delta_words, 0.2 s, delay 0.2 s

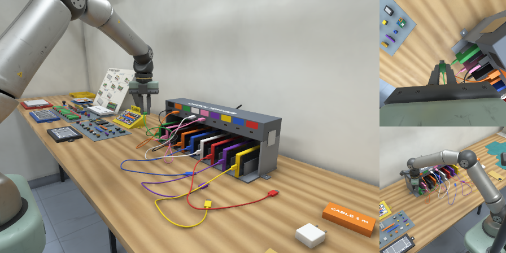R -178 211 951, 0 100 0, 100 0 4, 15. Base. Camera 344, 0 28 96, 100 -1 0

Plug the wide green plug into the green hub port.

R right 30 up 26 near 16 cw 17 close 7 B500500500
